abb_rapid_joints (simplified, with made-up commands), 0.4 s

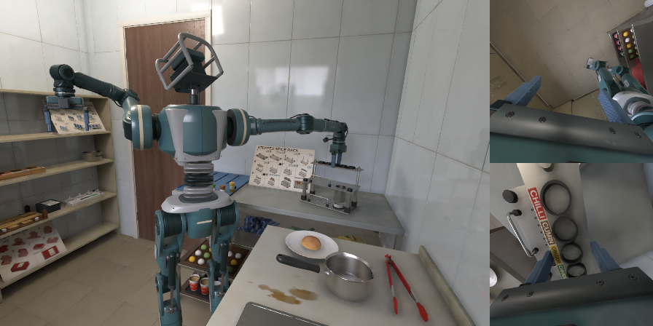R joints 80 122 -93 47 102 -85 -99, -37 -800 229, 0 -1 -100, 40 -92 1, 72. L joints 110 0 58 122 55 104 47, 154 472 425, 0 0 -100, 0 -100 0, 110. Torso joints 479. Base. Camera -1023 258 519, 88 -43 -22, -43 -90 3
T_ROB_R: MoveAbsJ [79.8,121.8,-93.0,47.2,101.8,-84.6,-98.7], v10, fine, tool0;
T_ROB_R: g_MoveTo 71.7;
T_ROB_L: MoveAbsJ [110.2,0.4,58.0,121.9,55.2,103.8,47.5], v10, fine, tool0;
T_ROB_L: g_MoveTo 110.0;
Set_torso [478.8];
Set_base [0.0,0.0,0.0];

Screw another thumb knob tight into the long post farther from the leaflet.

T_ROB_R: MoveAbsJ [79.5,122.1,-92.6,47.7,101.7,-84.7,-98.5], v10, fine, tool0;
T_ROB_R: g_MoveTo 86.7;
Set_base [0.2,0.2,0.0];
